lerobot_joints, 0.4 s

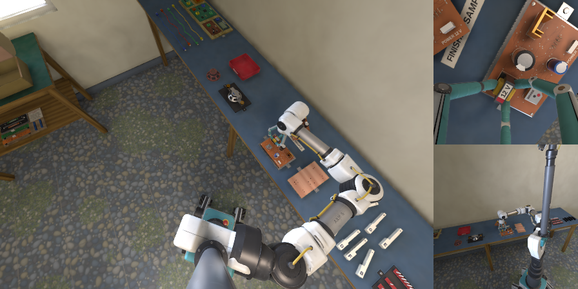R joints 87 42 -88 102 84 -87 -81, 612 -175 41, -1 1 -100, -78 63 2, 25, tips 0 -21 198, 16 8 198, -16 9 198. Torso joints 289. Base. Camera 104 12 1009, 35 12 -93, 32 -95 0
{"j1.pos": 86.9, "j2.pos": 41.8, "j3.pos": -88.5, "j4.pos": 102.0, "j5.pos": 83.9, "j6.pos": -87.2, "j7.pos": -80.9, "grip.pos": 15, "thumb_x.pos": 0.0, "thumb_y.pos": -21.0, "thumb_z.pos": 198.2, "index_x.pos": 16.1, "index_y.pos": 8.5, "index_z.pos": 197.9, "middle_x.pos": -15.9, "middle_y.pos": 8.7, "middle_z.pos": 197.9, "t1.pos": 288.7, "forward.pos": 0.0, "left.pos": 0.0, "turn_left.pos": 0.0}

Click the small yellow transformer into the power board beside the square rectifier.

{"j1.pos": 85.3, "j2.pos": 41.2, "j3.pos": -89.4, "j4.pos": 100.8, "j5.pos": 82.8, "j6.pos": -85.7, "j7.pos": -81.4, "grip.pos": 18, "thumb_x.pos": 0.0, "thumb_y.pos": 13.9, "thumb_z.pos": 184.1, "index_x.pos": -22.8, "index_y.pos": -13.6, "index_z.pos": 177.8, "middle_x.pos": 23.2, "middle_y.pos": -13.4, "middle_z.pos": 177.8, "t1.pos": 287.6, "forward.pos": 0.0, "left.pos": 0.1, "turn_left.pos": 0.0}
